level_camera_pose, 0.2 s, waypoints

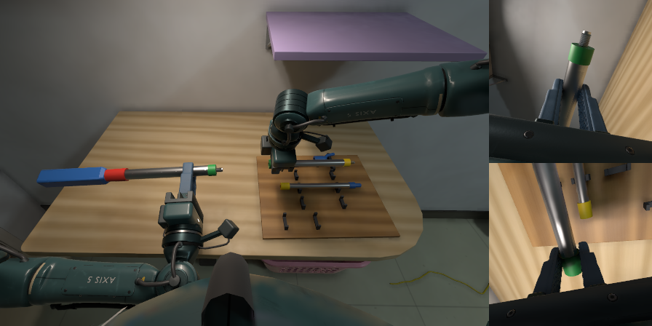R 80 421 404, -2 96 29, 2 29 -96, 23. L -115 351 314, -6 -17 98, 1 98 17, 21. Base. Head -3 46. Camera 529, 0 72 70, 100 0 0
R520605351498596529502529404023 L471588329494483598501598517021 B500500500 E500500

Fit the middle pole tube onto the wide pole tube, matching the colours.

R512599342498591541503541409000 L471588329494483598501598517000
